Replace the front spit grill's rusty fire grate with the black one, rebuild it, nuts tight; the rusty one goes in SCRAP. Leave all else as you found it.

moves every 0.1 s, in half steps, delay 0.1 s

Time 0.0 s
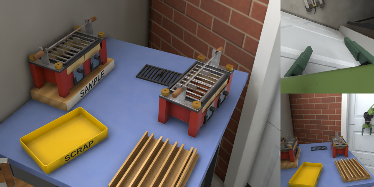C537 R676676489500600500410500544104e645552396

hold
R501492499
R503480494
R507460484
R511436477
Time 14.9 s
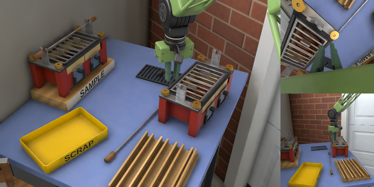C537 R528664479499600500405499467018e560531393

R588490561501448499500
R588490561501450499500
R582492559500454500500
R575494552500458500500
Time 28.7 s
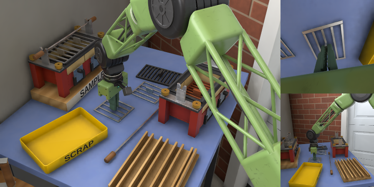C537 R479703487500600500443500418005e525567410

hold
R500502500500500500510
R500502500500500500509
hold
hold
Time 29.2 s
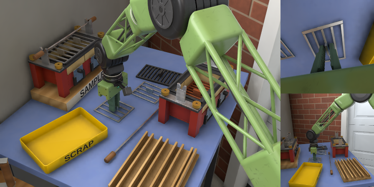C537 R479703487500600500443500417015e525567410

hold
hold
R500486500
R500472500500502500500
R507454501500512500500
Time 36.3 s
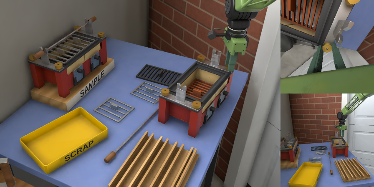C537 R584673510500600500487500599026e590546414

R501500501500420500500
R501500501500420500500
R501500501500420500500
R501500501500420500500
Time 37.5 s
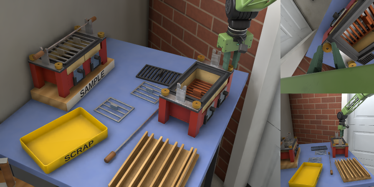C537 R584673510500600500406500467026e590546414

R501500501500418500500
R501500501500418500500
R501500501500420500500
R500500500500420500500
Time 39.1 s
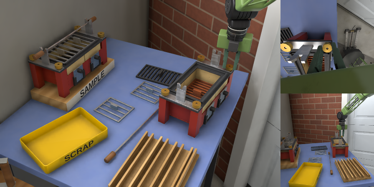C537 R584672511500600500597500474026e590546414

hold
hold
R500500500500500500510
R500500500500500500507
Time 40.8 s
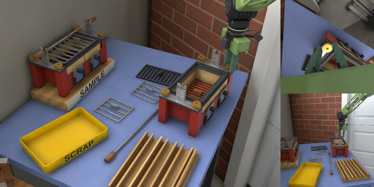C537 R584672511500600500520500402033e590546414

R500500500500580500500
R500500500500580500500
R500500500500580500500
R500500500500580500500
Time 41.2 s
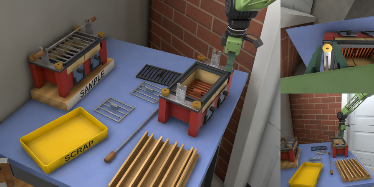C537 R584672511500600500460500408033e590546414

R500500500500580500500
R500500500500582500500
R500500500500582500500
R500500500500580500500
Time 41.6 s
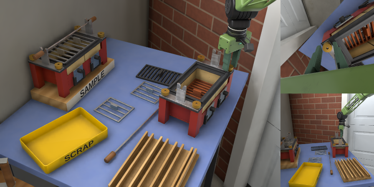C537 R584672511500600500418500443033e590546414

R500500500500580500500
R500500500500580500500
R500500500500580500500
R500500500500580500500
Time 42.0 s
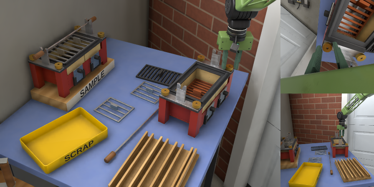C537 R584672511500600500400500501033e590546414

R500500500500580500500
R500500500500580500500
R500500500500580500500
R500500500500582500500
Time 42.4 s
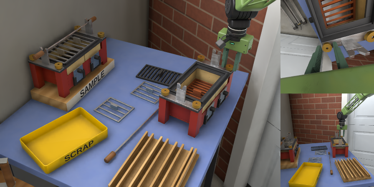C537 R584672511500600500423500564033e590546414

R500500500500582500500
R500500500500580500500
R500500500500580500500
R500500500500580500500
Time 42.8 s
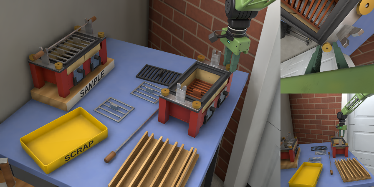C537 R584672511500600500475500597033e590546414

R500500500501580499500
R500500500501580499500
R500500500500580500500
R500500500500580500500
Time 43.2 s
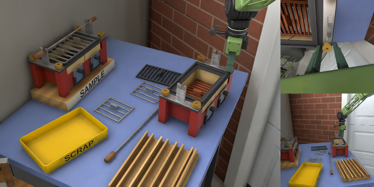C537 R584672511500600500536500593033e590546414

R500500500500580500500
R500500500500580500500
R500502500500582500500
R500500500500578500500
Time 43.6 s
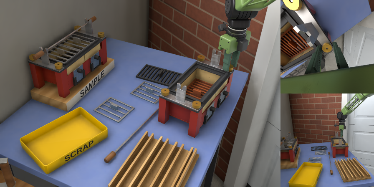C537 R584672511500600500583500555033e590546414

R500500500500550500500
hold
R500500500
R500498500500500500467
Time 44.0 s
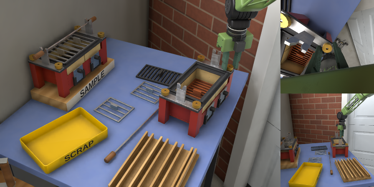C537 R584673511500600500596500528033e590546414

hold
hold
hold
hold
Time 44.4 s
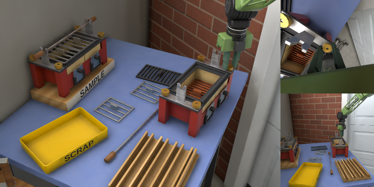C537 R584672511500600500596500528026e590546414

hold
R500500500500496500500
R500500500500468500500
R500500500500436500500
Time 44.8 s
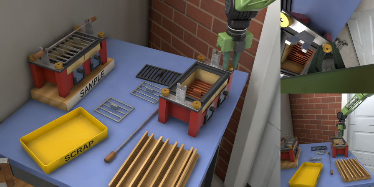C537 R584672511500600500596500529025e590546414

R500500500500422500500
R500500500500420500500
R501500501500420500500
R501500501500420500500
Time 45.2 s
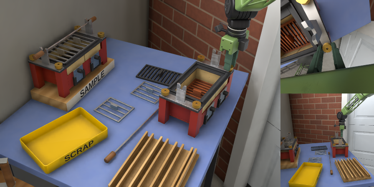C537 R584672511500600500561500579025e590546414

R501500501500420500500
R500500500500420500500
R501500501500420500500
R501500501500418500500
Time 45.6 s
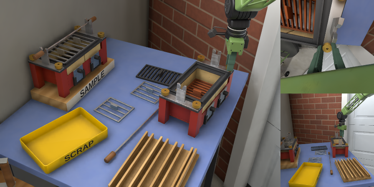C537 R584672510500600500504500600025e590546414

R501500501500418500500
R500500500500420500500
R500500500500420500500
R500500500500420500500
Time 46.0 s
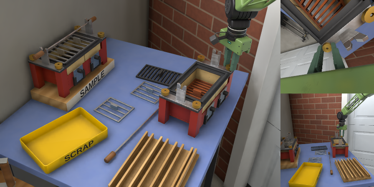C537 R584672510500600500445500584024e590546414

R500500500500420500500
R500500500500420500500
R500500500500420500500
R500500500500418500500
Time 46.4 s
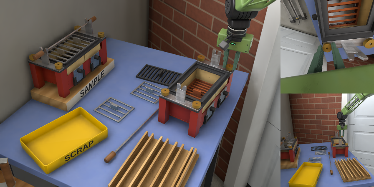C537 R584672511500600500407500537024e590545414

R500500500500418500500
R500500500500420500500
R500500500499420499500
R500500500499420499500
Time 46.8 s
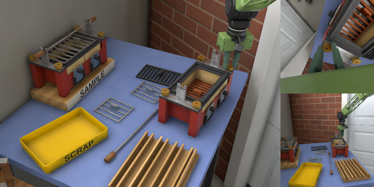C537 R584672511500600500403500476024e590545414

R500500500500420500500
R500500500500420500500
R500500500500418500500
R500500500500418500500
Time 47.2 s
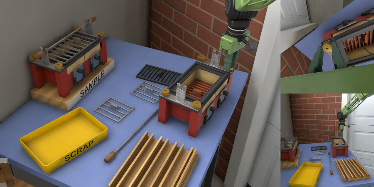C537 R584672510500600500435500424024e590545414

R501500501500420500500
R501500501500420500500
R501500501500420500500
R500500500500420500500
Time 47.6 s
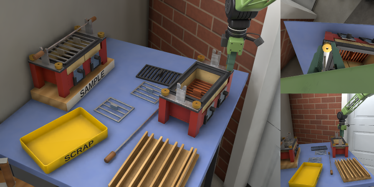C537 R584672510500600500491500400024e590545414

R501500501500420500500
R501500501500420500500
R501500501500420500500
R501500501500418500500
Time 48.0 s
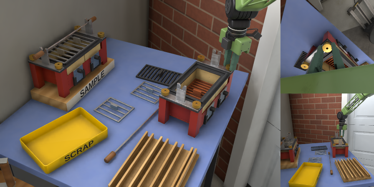C537 R584672510500600500550500414024e590545414

R501500501500418500500
R501500501500420500500
R501500501500420500500
R501500501500428500500
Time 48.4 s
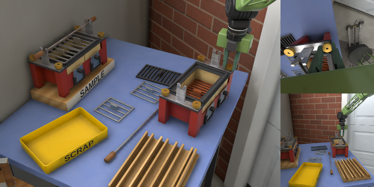C537 R584672510500600500591500459024e590545414

R501500501500458500500
R501500501500486500500
hold
hold
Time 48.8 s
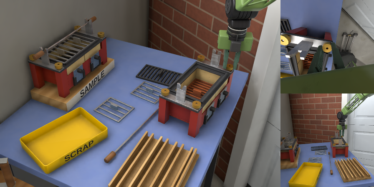C537 R584672510500600500599500485024e590545414

R501500501500502500510
R501500501500502500509
hold
R500500500500500500500
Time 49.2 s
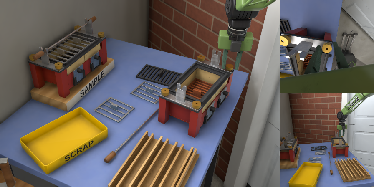C537 R584672511500600500599500485035e590546414

R500500500500508500500
R500500500500538500500
R500500500500566500500
R500500500500578500500
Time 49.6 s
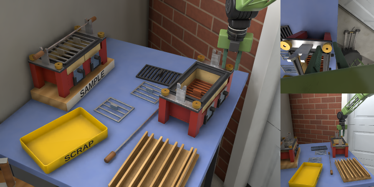C537 R584672511500600500594500466034e590546414

R500500500500582500500
R500500500500582500500
R500500500500580500500
R500500500500580500500
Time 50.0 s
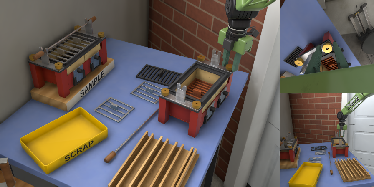C537 R584672511500600500557500418034e590546414

R500500500500580500500
R500500500500580500500
R500500500500580500500
R500500500500580500500
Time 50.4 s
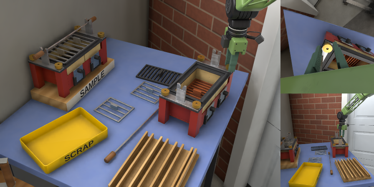C537 R584672511500600500499500400034e590545414

R500500500500580500500
R500500500500580500500
R500500500500580500500
R499500499500582500500
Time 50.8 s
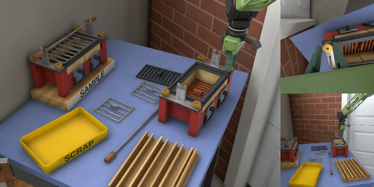C537 R584672511500600500441500419034e590545414

R499500499500582500500
R500500500500580500500
R501500501500580500500
R500500500500580500500
